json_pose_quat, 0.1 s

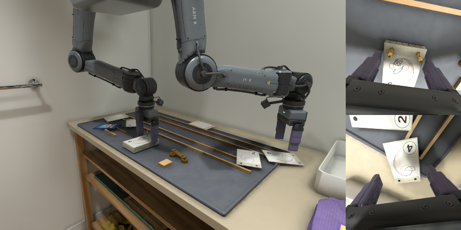R 394 -439 80, 0 0 -100, 75 66 0, 94. L 119 9 42, 0 0 -100, -3 -100 0, 87. Base. Camera -378 -634 372, 68 68 -28, 71 -71 1
{"right": {"position": [0.394, -0.439, 0.080], "rotation": [0.002, -0.411, -0.912, -0.002], "gripper": 0.094}, "left": {"position": [0.119, 0.009, 0.042], "rotation": [0.002, 1.000, -0.013, 0.000], "gripper": 0.087}, "base": [0.000, 0.000, 0.000]}

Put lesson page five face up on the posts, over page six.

{"left": {"position": [0.119, 0.009, 0.045]}}
